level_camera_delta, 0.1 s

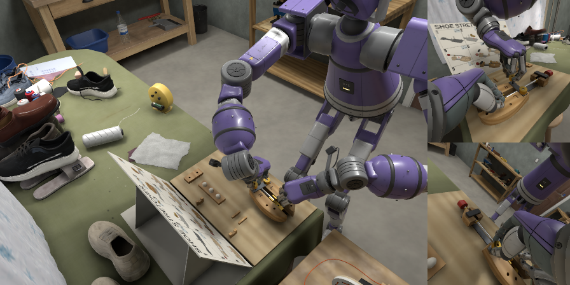R 69 779 641, 3 100 2, 57 -3 82, 12, tips 15 30 125, 23 57 125, 5 57 126, -10 43 56. L 157 793 602, -28 87 40, 93 14 34, 0, tips 15 -41 124, 22 -51 126, 4 -49 125, -11 -46 118. Base. Camera 1595, -5 68 73, 100 8 0

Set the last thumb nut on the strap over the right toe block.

R502503499501496500488t500523492i499489496m500489495r500500500 L502508501501500499500t501496499i499504499m500500500r499494503
